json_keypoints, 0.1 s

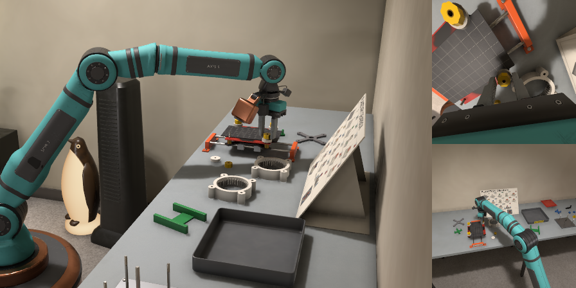R 951 -84 92, 0 0 -100, 63 -78 0, 34. Base. Camera 358 -1676 687, 23 91 -35, 97 -24 2
{"arm": {"points": [950.7, -84.1, 211.6, 934.0, -62.5, 91.6, 968.2, -104.7, 91.5]}, "base": [0.0, 0.0, 0.000]}

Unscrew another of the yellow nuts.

{"arm": {"points": [951.2, -83.5, 212.4, 939.6, -58.7, 92.5, 962.6, -107.9, 92.3]}, "base": [0.1, 0.1, 0.000]}
